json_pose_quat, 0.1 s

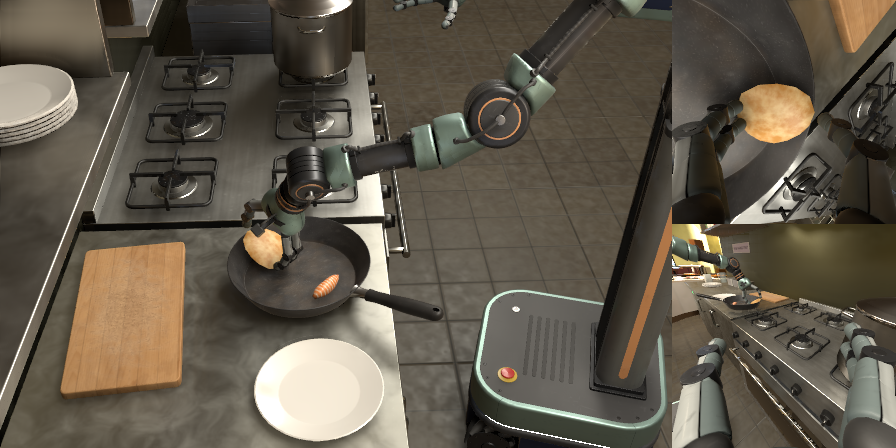R 486 -351 205, 46 88 -13, 89 -45 10, 126, tips 0 -75 146, 12 74 147, -12 74 147. L 638 400 51, 46 -21 -86, 78 -36 51, 83, tips 0 48 147, 12 -53 148, -12 -52 149. Camera 194 1445 974, 22 -75 -62, -96 -27 -1
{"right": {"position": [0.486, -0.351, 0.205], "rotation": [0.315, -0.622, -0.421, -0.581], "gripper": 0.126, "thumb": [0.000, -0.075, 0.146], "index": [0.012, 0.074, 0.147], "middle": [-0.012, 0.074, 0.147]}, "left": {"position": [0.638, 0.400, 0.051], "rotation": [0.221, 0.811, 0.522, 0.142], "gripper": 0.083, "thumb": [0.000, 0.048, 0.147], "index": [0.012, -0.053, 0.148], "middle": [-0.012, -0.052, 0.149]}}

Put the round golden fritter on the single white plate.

{"left": {"position": [0.651, 0.394, 0.052], "rotation": [0.237, 0.807, 0.519, 0.155], "gripper": 0.054, "thumb": [0.000, 0.032, 0.146], "index": [0.012, -0.038, 0.148], "middle": [-0.012, -0.038, 0.148]}}
